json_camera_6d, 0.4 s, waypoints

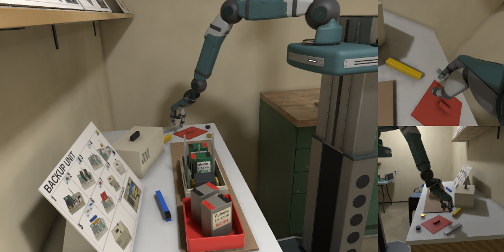R -57 -12 1539, -3 97 25, -77 -19 62, 16, tips 15 25 124, 15 68 125, 6 43 75. Camera 587, -5 -94 -35
{"arm": {"position": [-0.057, -0.012, 1.539], "rotation": [-0.642, 0.174, -0.746, -0.766, -0.187, 0.615], "gripper": 0.016, "thumb": [0.015, 0.025, 0.124], "index": [0.015, 0.068, 0.125], "middle": [0.006, 0.043, 0.075]}}

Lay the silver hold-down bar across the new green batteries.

{"arm": {"position": [-0.077, -0.018, 1.644], "rotation": [-0.740, 0.124, -0.661, -0.670, -0.224, 0.708], "gripper": 0.016, "thumb": [0.015, 0.024, 0.124], "index": [0.015, 0.069, 0.125], "middle": [0.006, 0.043, 0.075]}}
